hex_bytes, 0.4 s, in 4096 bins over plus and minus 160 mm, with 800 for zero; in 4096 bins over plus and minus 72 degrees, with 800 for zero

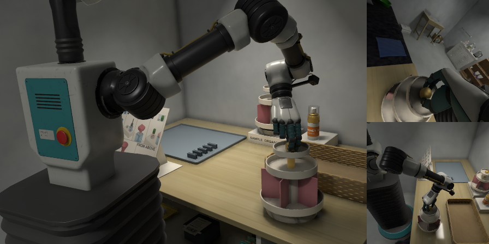R 284 377 959, 0 100 0, -6 0 -100, 23, tips 15 28 124, 24 65 125, 6 67 125, -10 41 59, -22 41 54. Base. Camera 1399, -2 28 96, 100 9 0

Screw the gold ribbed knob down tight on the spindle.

80780181A80080391DF1D8118957B87F879E7DF8037B17DF80180A7E57FD8077F0800800800
